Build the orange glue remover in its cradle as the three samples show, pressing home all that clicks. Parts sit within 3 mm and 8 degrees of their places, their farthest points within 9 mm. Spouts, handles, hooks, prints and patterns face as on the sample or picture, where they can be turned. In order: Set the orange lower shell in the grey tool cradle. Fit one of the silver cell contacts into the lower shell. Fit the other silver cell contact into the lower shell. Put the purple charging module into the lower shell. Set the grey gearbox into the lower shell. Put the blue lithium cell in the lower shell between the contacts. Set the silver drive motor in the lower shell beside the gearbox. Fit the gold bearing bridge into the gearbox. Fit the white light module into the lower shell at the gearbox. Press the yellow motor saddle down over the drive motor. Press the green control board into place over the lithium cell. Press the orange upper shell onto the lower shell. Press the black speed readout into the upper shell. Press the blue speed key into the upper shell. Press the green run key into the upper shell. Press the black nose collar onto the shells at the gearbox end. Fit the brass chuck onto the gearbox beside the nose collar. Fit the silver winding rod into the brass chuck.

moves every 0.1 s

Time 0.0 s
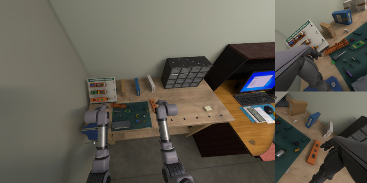C552 R546681339500600500491500600096t515488623i526605624m505606625r484606622l460602603e544651237 L435681329500600500509500400096t515512623i526395624m505394625r484394622l460398603e455652229

hold
Lm500502500
Lm500519499r501511501l501502501
Lm500544485r504542494l505524507
Li500501500m500555462r505563467l511553495
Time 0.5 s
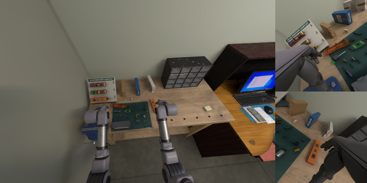C552 R546681339500600500491500600096t515488623i526605624m505606625r484606622l460602603e544651237 L435681329500600500509500400086t515512623i526395624m505428617r487424620l464414609e455652229

Lm500541456r503550447l512560467
Lm500517469r501521458l507538454
Lr500504480l501510466
Lm500501494r500501493l499498485
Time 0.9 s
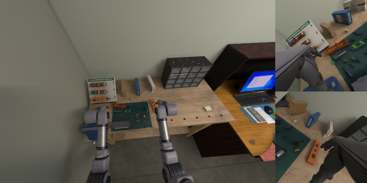C552 R546681339500600500491500600096t515488623i526605624m505606625r484606622l460602603e544651237 L435681329500600500509500400071t515512623i526396624m505456578r489461571l473463564e455652229

Lm500500496r500500495l500499494
R500498500 L500498500r500499496
R500492500e500492500 L500492500e500492500
R500484500e500483500 L500484500l500500499e500483500
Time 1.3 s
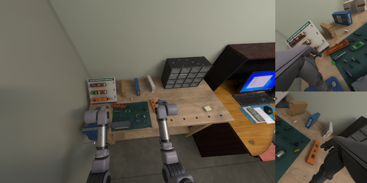C552 R546679339500600500491500600096t515488623i526605624m505606625r484606622l460602603e544651237 L435679328500600500509500400071t515512623i526396624m505456575r489460566l473463560e455651229

R500477501e500478500 L500477501e500478500
R500474500e499478501 L500474500e500478501
R500475500e499479501 L500475500e500479501
R500478500e500479500 L500478500e500479501
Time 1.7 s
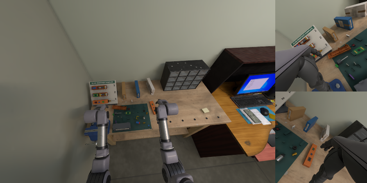C552 R544676341500600500491500600096t515488623i526605624m505606625r484606622l460602603e543650239 L433676330500600500509500400071t515512623i526396624m505456575r489460566l473463560e454650231

R500480500e500480500 L500480500e500480500
R500480500e500480500 L500480500e500480500
R500481500e500480500 L500481500e500480500
R500481500e500480500 L500482500e500480500
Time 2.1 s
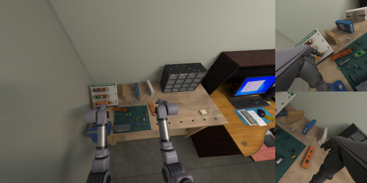C552 R546676342500600500489500599096t515488623i526605624m505606625r484606622l460602603e546649241 L435676330500600500511500401071t515512623i526396624m505456575r489460566l473463560e457649231

R500483500e500480499 L500484500e500480499
R500489500e501483498 L500489500e500483498
hold
hold
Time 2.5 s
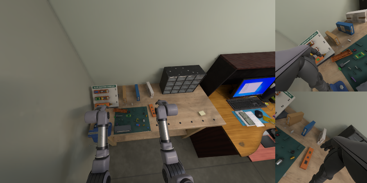C552 R543679342500600500491500600096t515488623i526605624m505606625r484606622l460602603e541649240 L431679332500600500509500400071t515512623i526396624m505456575r489460566l473463560e452649232

hold
hold
hold
R509501494501501499500 L492501487t500497501i499507501
R519502486501502497500 L483503473500499500500t500494501i499510501
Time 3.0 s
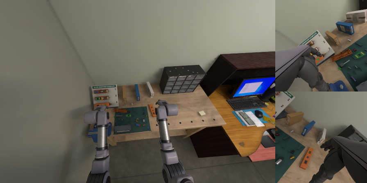C552 R547677339501600501492499600096t515488623i526605624m505606625r484606622l460602603e545648237 L433677328500600500509500400070t515512623i526398625m505456575r489460566l473463560e454649228

R526503479501502496500 L476506460500498500500t500491501i499512501
R529501477502502495500 L471507454500497500500t500490500i499511497
R531500474503502495500 L468507449500496500500t500490499i499511492
R530499472503501494500 L468507448500496500500t500490495i499510488
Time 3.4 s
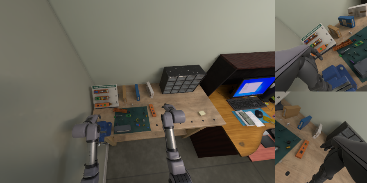C552 R560678329507600504495497600096t515488623i526605624m505606625r484606622l460602603e552653226 L421680308500600501513501401049t515499624i524415622m505456575r489460566l473463560e442654209

R530495470503501494500 L467507448499496500500t500490490i500504493
R528493469502501494500 L467507448499496500500t500490486i500504493
R525492469502500493500 L466508447500496500500t500493495i500503499
R522490470502499493500 L467508447500496500500t500490502i499512495m500500497r500500498l500500498
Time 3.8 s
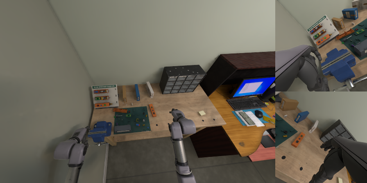C552 R573675316517598508495493600096t515488623i526605624m505606625r484606622l460602603e562655212 L406683285500600500519500402033t515486612i524422612m505456575r489460566l473463560e420650182

R519489472502499494500 L467507449500496500500t500499497i500501497m500500499r500500501l500499500
R516489475502498495500 L470506453500497500500t500496497i500502499r500500499l500499500
R511489479502498496500 L476505462500498500500t500503494i501495500m500500502r500500501l500500501
R488508503499501503500 L495498499500499500500m500500501
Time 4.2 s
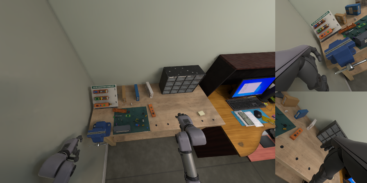C552 R580670305524596512491490599096t515488623i526605624m505606625r484606622l460602603e570655200 L399685273501600501523501403027t515482610i523425611m505456574r489460565l473462559e403638166

L498499499
R492504507
hold
R498500499
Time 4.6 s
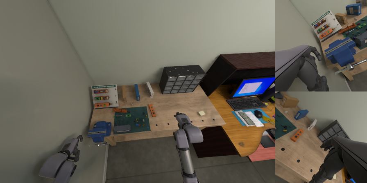C552 R578672308521597510493491599096t515488623i526605624m505606625r484606622l460602603e567655204 L399685273501600501524501403031t515485608i524423610m505456574r489460566l473462559e404638166

L500499500
L504499500
L508499501
L508500501
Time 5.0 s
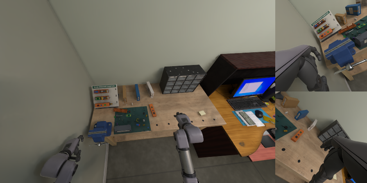C552 R578672308521597510493491599096t515488623i526605624m505606625r484606622l460602603e567655204 L401685273501600501524501403031t515485608i524423610m505456574r489460566l473462559e407640167

hold
hold
L500500500
hold
B500500499
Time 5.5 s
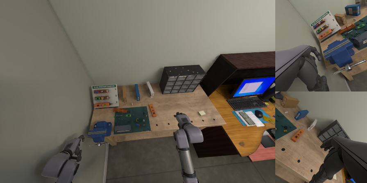C552 R577672308521597510493491599096t515488623i526605624m505606625r484606622l460602603e567655204 L402685273501600501524501403031t515485608i524423610m505456574r489460566l473462559e409641167

B503499491
B507497479
B511496466
B515494453
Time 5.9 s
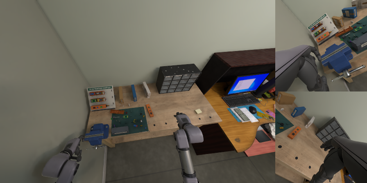C552 R579675311521597510494491599096t515488623i526605624m505606625r484606622l460602603e568658207 L403688278501600501523501403031t515485608i524423610m505456574r489460566l473462559e409644172

B518492443
B521491435
B523490429
B523490427
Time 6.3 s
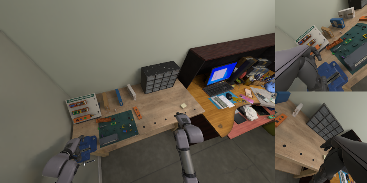C552 R579677313521597510495491599096t515488623i526605624m505606625r484606622l460602603e568660208 L403690281501600501522501402031t515485608i524423610m505456574r489460566l473462559e408646175

B523490426
B522490427
B521491432
B520491438
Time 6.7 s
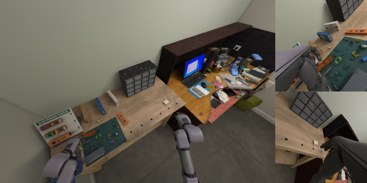C551 R580672309521597510496491599096t515488623i526605624m505606625r484606622l460602603e568655205 L404685278501600501521500402031t515485608i524423610m505456574r489460566l473462559e408641172

B517493447
B514494457
B510496469
B506498481
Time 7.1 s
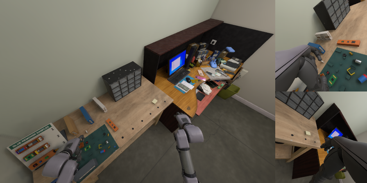C552 R581674311521597510494491599096t515488623i526605624m505606625r484606622l460602603e570657206 L405687276501600501523500403031t515485608i524423610m505456574r489460566l473462559e411643170

hold
hold
hold
hold
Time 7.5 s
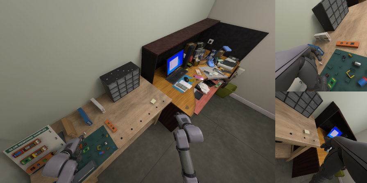C552 R577675310521597510493491599096t515488623i526605624m505606625r484606622l460602603e567658206 L401688275501600501524501403031t515485608i524423610m505456574r489460566l473462559e408644169

hold
L490509499499497500500
L478520497499494500500
L468529496498489500500
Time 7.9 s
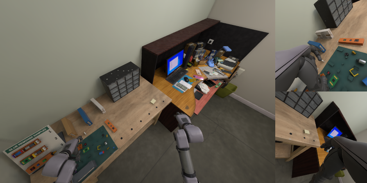C552 R577675310521597510493491599096t515488623i526605624m505606625r484606622l460602603e567658206 L395694274501600499530499405031t515485608i524423610m505456574r489460566l473462559e406643169

L462535496496484500500
L459538496496481500500
L456540496496479500500
L458540495496481500500
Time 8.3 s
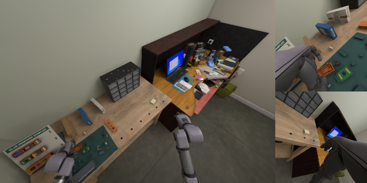C552 R577675310521597510493491599096t515488623i526605624m505606625r484606622l460602603e567658206 L377710272503600493555493417031t515485608i524423610m505456574r489460566l473462559e405644175

L462537496496484500500
L473532497498489500500
L483525498499493500500
L493514499
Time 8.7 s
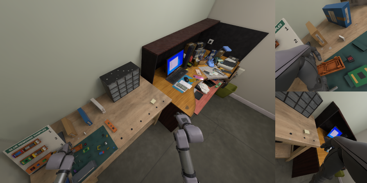C552 R577675310521597510493491599096t515488623i526605624m505606625r484606622l460602603e567658206 L366723271505599491567490426031t515485608i524423610m505456574r489460566l473462559e406647183

hold
hold
hold
L499506502
L498511504
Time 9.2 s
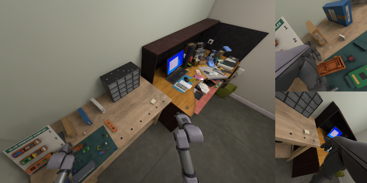C552 R577675310521597510493491599096t515488623i526605624m505606625r484606622l460602603e567658206 L366724271505599491567490426031t515485608i524423610m505456574r489460566l473462559e407648185

L499512503
L500510501
L500506500
hold
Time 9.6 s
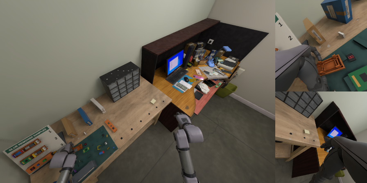C552 R577675310521597510493491599096t515488623i526605624m505606625r484606622l460602603e567658206 L366729272505599491567490426031t515485608i524423610m505456574r489460566l473462559e409649187

hold
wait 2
Lt500498500i500501500
Lt500495500i500504500
Lt500495500
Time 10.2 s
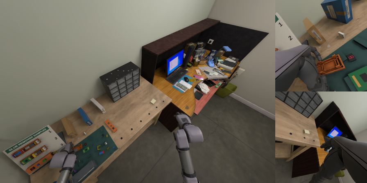C552 R577675310521597510493491599096t515488623i526605624m505606625r484606622l460602603e567658206 L366729272505599491567490426026t515482608i523425610m505456574r489460566l473462559e409649187

Lt500495500i499505500
Lt500496500i499505500
Lt500497500i499505500
Lt500501500i500501499
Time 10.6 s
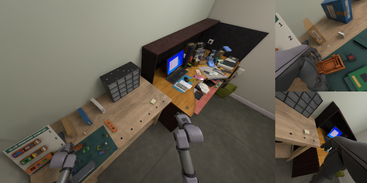C552 R577675310521597510493491599096t515488623i526605624m505606625r484606622l460602603e567658206 L366728272505599491567490426021t515479609i523429610m505456574r489460566l473462559e409649187

Lt501495499i500506497m500500499r500500499l500500499
Lt501488497i499512495m500500497r500500497l500500497
Lt502484495i499515493
Lm500500497r500500497l500500498
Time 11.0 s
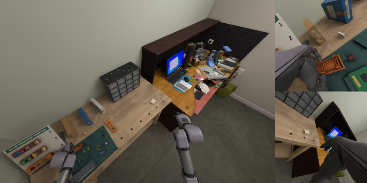C552 R577675310521597510493491599096t515488623i526605624m505606625r484606622l460602603e567658206 L366728272505599491567490426021t515479609i523430609m505456572r489460563l473462557e409649187

Lt502482494i499517493m500500497r500500497l500500498
Lm500500497l500500498
Lm500500497r500500497l500500498
Lm500500497l500499498
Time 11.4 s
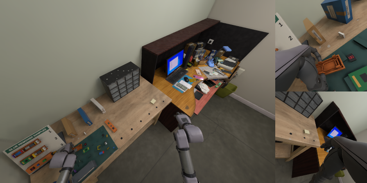C552 R577675310521597510493491599096t515488623i526605624m505606625r484606622l460602603e567658206 L366728272505599491567490426020t515478609i523430610m505456568r489460560l473462554e409649187

Lm500500497r500499497l500499498
L500498500
L501494499m500500497r500499498l500499498
L503488497500504500500
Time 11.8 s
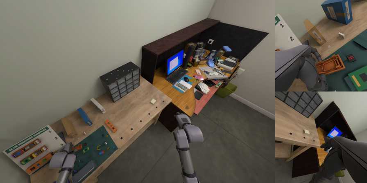C552 R577675310521597510493491599096t515488623i526605624m505606625r484606622l460602603e567658206 L366727272505599491566490426020t515478609i523430610m505456564r488459557l472461552e408649186

L506484495500510500500
L512485489501522500500m500499499r500499499l500499499
L518486484501533500500
L521488481501540500500
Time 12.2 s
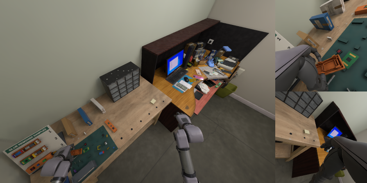C552 R577675310521597510493491599096t515488623i526605624m505606625r484606622l460602603e567658206 L372720266500600490534491406021t515478609i523430610m505455563r488458556l472460551e402643176

L520490483502542499500
L518491484502543499500
L516492484501542499500
L516492485501543498500
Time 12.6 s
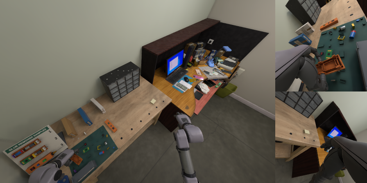C552 R577675310521597510493491599096t515488623i526605624m505606625r484606622l460602603e567658206 L380717259495600494471493405021t515478609i523430610m505455563r488458556l472460551e390631169

L516492486501544498500
L516492486501544498500
L516492486501543497500
L515492487500543497500
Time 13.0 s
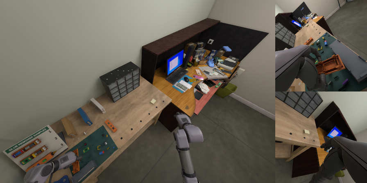C552 R577675310521597510493491599096t515488623i526605624m505606625r484606622l460602603e567658206 L387713253495600499419495442021t515478609i523430610m505455563r488458556l472460551e381622173

L515492486500543498500
L516492486499543498500
L517492485499543498500
L518491484499543498500
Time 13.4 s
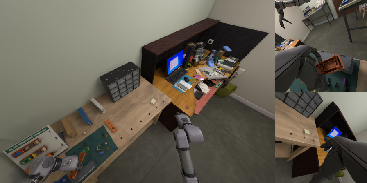C552 R577675310521597510493491599096t515488623i526605624m505606625r484606622l460602603e567658206 L394710246497600501400497503021t515478609i523430610m505455563r488458556l472460551e382626177

L519492482498543498500
L520497482498539498500
L519504484498533499500
L512513489499521500500
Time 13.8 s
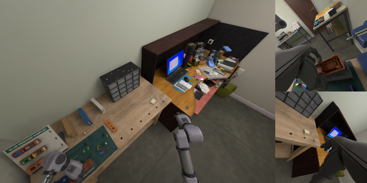C552 R577675310521597510494491599096t515488623i526605624m505606625r484606622l460602603e567658206 L402710239500600501416500554021t515478609i523430610m505455563r488458556l472460551e392637179

L504519497499509500500
L500513500499503500500
L501505501
hold
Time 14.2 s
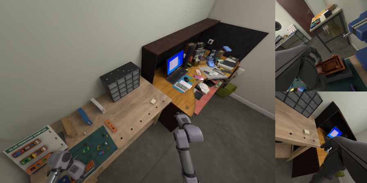C552 R577675310521597510494491599096t515488623i526605624m505606625r484606622l460602603e567658206 L402714238500600500418500557021t515478609i523430610m505455563r488458556l472460551e399643181

hold
hold
L500500499503501502500
L499500499507501504500
L499501498508500504500
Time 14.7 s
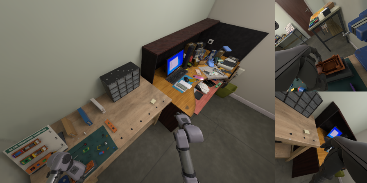C552 R577675310521597510493491599096t515488623i526605624m505606625r484606622l460602603e567658206 L402715238497600505419495558021t515478609i523430610m505455563r488458556l472460551e399642178

L499501499508500504500
L500502500505500502500
L500504500
L500504500
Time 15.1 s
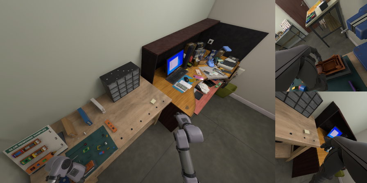C552 R577675310521597510493491599096t515488623i526605624m505606625r484606622l460602603e567658206 L402716238494599512419488557021t515478609i523430610m505455563r488458556l472460551e398640175

L500504500
L500504500
L500504500
hold
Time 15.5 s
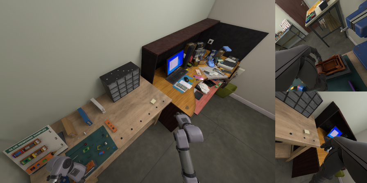C552 R577675310521597510493491599096t515488623i526605624m505606625r484606622l460602603e567658206 L402717238494599512419488557021t515478609i523430610m505455563r488458556l472460551e399641175

L501502499
hold
hold
L501502500500500500500
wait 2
L501503499
L501504498
hold
